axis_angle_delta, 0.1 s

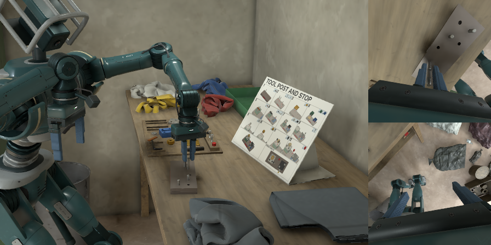R 290 -331 1059, 0 0 -100, 0 -100 0, 110. L 490 121 867, 0 0 -100, -81 -59 0, 16. Base. Camera 857 -1369 1519, -24 92 -32, 97 25 0

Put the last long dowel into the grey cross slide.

right position: 0.0 0.0 0.0
left position: 0.0 0.4 3.0
base: 0.0 0.0 0.0
